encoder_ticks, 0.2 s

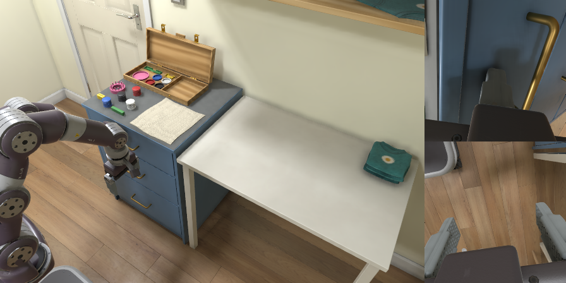R joints 6 17 4 113 7 46 -101, 423 -206 906, 4 9 -100, 100 0 4, 94. L joints -5 52 31 62 1 -16 -88, 702 137 740, 77 -6 -63, -63 0 -77, 0. Torso joints 577. Base. Camera 10 -854 1751, 60 42 -68, 57 -82 0
2115,2238,2090,3330,2130,2566,900,94,1995,2634,2403,2758,2057,1866,1051,0,577,0,0,2048

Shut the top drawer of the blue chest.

2115,2239,2090,3329,2130,2567,900,94,1995,2640,2399,2751,2055,1869,1053,0,577,0,0,2048
